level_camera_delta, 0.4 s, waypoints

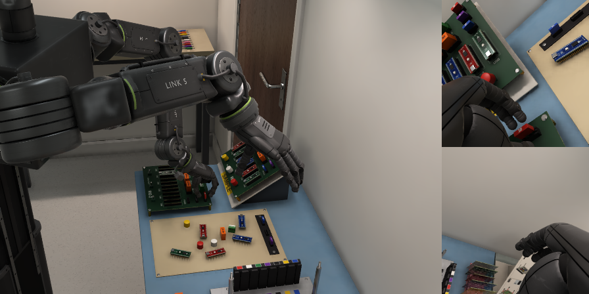R 96 517 727, 0 100 0, 97 0 -24, 81, tips 13 -10 103, 18 89 104, 3 90 105, -11 90 102, -24 88 86. L -19 976 1267, 3 100 1, -96 3 -29, 21, tips 12 -22 105, 20 -56 106, 5 -57 105, -9 -33 54, -18 -33 48. Base. Camera 1020, 2 54 84, 100 -3 0

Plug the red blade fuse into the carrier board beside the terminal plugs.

R500500500500500500500 L501491500500500500501t500500500i500500500m500500500r500499501l500500501 B500500500
